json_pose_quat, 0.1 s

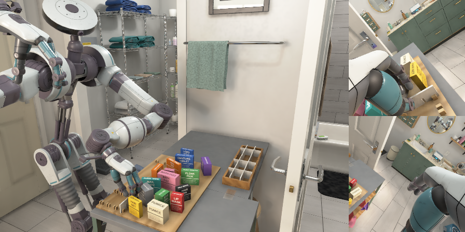R 405 -563 1391, 0 0 -100, 100 0 0, 119, tips 21 -14 152, 30 130 154, 6 130 155. L 482 -281 886, 24 -4 -97, -96 15 -24, 18, tips 22 -39 153, 34 -78 155, 9 -77 154. Base. Camera 952 -1081 1490, -31 90 -29, 95 32 -1
{"right": {"position": [0.405, -0.563, 1.391], "rotation": [0.001, -0.707, -0.707, -0.001], "gripper": 0.119, "thumb": [0.021, -0.014, 0.152], "index": [0.030, 0.130, 0.154], "middle": [0.006, 0.130, 0.155]}, "left": {"position": [0.482, -0.281, 0.886], "rotation": [0.078, -0.645, 0.754, -0.092], "gripper": 0.018, "thumb": [0.022, -0.039, 0.153], "index": [0.034, -0.078, 0.155], "middle": [0.009, -0.077, 0.154]}, "base": [0.000, 0.000, 0.000]}

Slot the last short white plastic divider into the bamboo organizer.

{"right": {"position": [0.405, -0.563, 1.390]}, "left": {"position": [0.481, -0.280, 0.867], "rotation": [0.077, -0.646, 0.754, -0.092]}}
